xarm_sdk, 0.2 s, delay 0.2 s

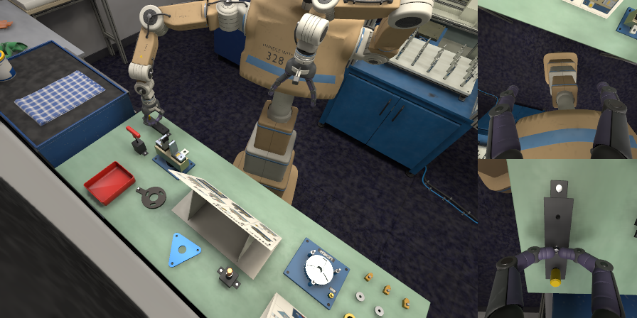R 261 -576 23, 0 0 -100, 94 -34 0, 4, tips 0 -12 130, 0 9 131. L 281 38 416, 0 0 -100, 0 -100 0, 126, tips 0 75 146, 0 -74 147. Base. Camera 989 41 1004, -56 -13 -82, -31 95 6
right.set_servo_cartesian([261.2, -576.2, 23.4, 179.7, 0.1, 69.9])
right.set_gripper_position(27)
right.move_thumb(0.0, -11.7, 130.1)
right.move_index(0.0, 8.9, 130.8)
left.set_servo_cartesian([280.8, 38.4, 416.0, -179.9, 0.1, 0.0])
left.set_gripper_position(850)
left.move_thumb(0.0, 74.6, 146.0)
left.move_index(0.0, -74.1, 146.5)
base.move(0.0, 0.0, 0.0)

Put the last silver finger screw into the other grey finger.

right.set_servo_cartesian([260.9, -576.8, 40.1, 179.8, 0.1, 69.9])
right.set_gripper_position(0)
right.move_thumb(0.0, -7.6, 127.9)
right.move_index(0.0, 2.9, 127.7)
base.move(-0.1, 0.0, 0.0)
